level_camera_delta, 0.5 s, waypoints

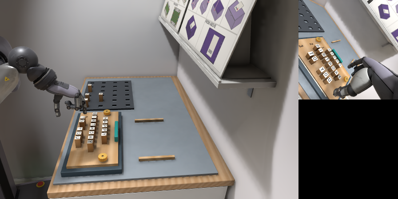R -228 380 624, 1 100 0, 97 -1 23, 44, tips 12 1 105, 12 78 106, 6 37 62, -8 34 55. Base. Camera 552, 1 47 88, 100 -3 0

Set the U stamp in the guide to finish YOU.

R481487498500461500501t500499500i500501500m500500500r500500499 B500500500
